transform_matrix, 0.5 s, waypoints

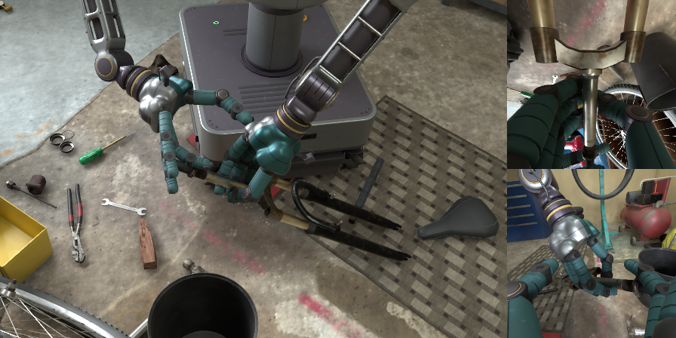R 473 -245 427, 72 68 -13, 68 -73 -10, 139, tips 0 -85 232, 37 164 206, 0 83 235, -37 164 206. L 540 -221 299, 8 -51 -86, 99 -3 11, 0, tips 0 11 231, 37 -3 234, 0 -12 235, -37 -3 233. Camera 1372 -420 1402, -62 18 -76, 20 98 7
right matrix: 0.159 0.678 0.717 0.473 0.017 -0.728 0.685 -0.245 0.987 -0.096 -0.127 0.427; gripper: 0.139; thumb: 0.000 -0.085 0.232; index: 0.037 0.164 0.206; middle: 0.000 0.083 0.235; ring: -0.037 0.164 0.206
left matrix: 0.080 0.994 0.076 0.540 0.861 -0.030 -0.508 -0.221 -0.502 0.106 -0.858 0.299; gripper: 0.000; thumb: 0.000 0.011 0.231; index: 0.037 -0.003 0.234; middle: 0.000 -0.012 0.235; ring: -0.037 -0.003 0.233

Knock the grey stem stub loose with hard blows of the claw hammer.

right matrix: 0.158 0.674 0.721 0.473 0.021 -0.733 0.680 -0.245 0.987 -0.092 -0.130 0.427; gripper: 0.165; thumb: 0.000 -0.098 0.232; index: 0.037 0.165 0.206; middle: 0.000 0.096 0.235
left matrix: 0.075 0.994 0.075 0.540 0.866 -0.028 -0.499 -0.219 -0.495 0.103 -0.863 0.303; thumb: 0.000 -0.005 0.223; index: 0.037 0.005 0.230; middle: 0.000 0.000 0.230; ring: -0.037 0.002 0.231
